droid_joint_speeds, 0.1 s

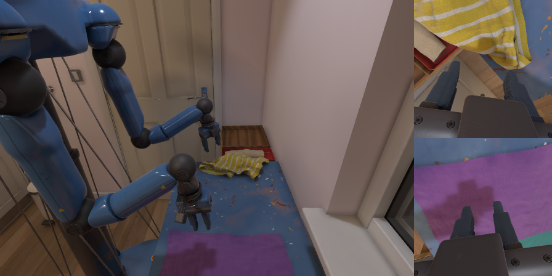R joints -11 -3 123 -2 -110 -80, 425 -156 942, 17 0 -99, 99 0 17, 30. L joints 15 2 116 -4 -110 -67, 441 323 937, 11 9 -99, -77 -62 -15, 64. Torso joints 738. Base. Camera 494 -612 1504, -7 87 -48, 100 6 -5

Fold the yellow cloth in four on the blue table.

[0.00, 0.00, 0.00, 0.00, 0.00, 0.00, 0.68, -0.18, -0.12, 0.11, 0.09, 0.02, -0.36, 0.34, 0.000, 0.000, 0.000, 0.00]
